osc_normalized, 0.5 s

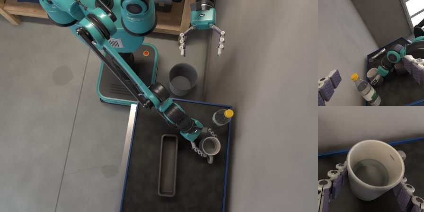R 568 574 51, 39 70 -60, 88 -48 1, 75. L 270 457 323, 99 6 -14, 1 -95 -31, 116. Camera 616 357 1067, -19 -3 -98, -14 99 0

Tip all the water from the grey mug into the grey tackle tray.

[0.004, -0.002, 0.074, 0.000, 0.000, 0.000, -0.13, 0.000, 0.000, 0.000, 0.000, 0.000, 0.000, -1.00]
